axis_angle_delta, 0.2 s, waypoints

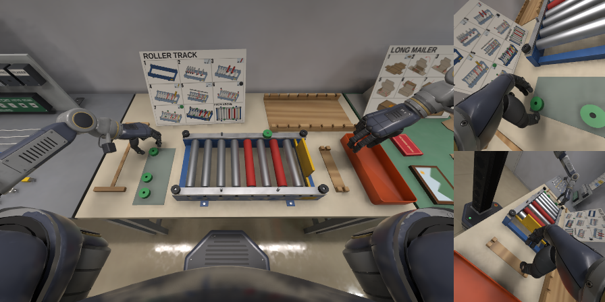R 396 -431 153, 0 0 -100, -18 98 0, 40, tips 14 19 124, 23 74 125, 6 74 126, -10 40 66, -21 39 60. L 468 307 44, 0 0 -100, -64 76 0, 50, tips 15 -14 124, 24 -79 125, 7 -79 125, -10 -40 66, -21 -39 60. Base. Head 0 56. Camera 104 0 562, 56 0 -83, 0 -100 0

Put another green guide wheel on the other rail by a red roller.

right position: 0.0 0.0 0.0; gripper: 4.0; thumb: 0.0 0.0 0.0; index: 0.0 0.0 0.0; middle: 0.0 0.0 0.0; ring: 0.0 0.1 -0.1; little: 0.0 0.0 0.0
left position: 0.1 0.0 -1.9; gripper: 4.0; thumb: 0.0 -0.4 0.0; index: 0.0 0.4 0.0; middle: 0.0 0.4 0.0; ring: 0.0 0.0 0.0; little: 0.0 0.0 0.0
base: 0.0 0.0 0.0
head: 0.1 0.0
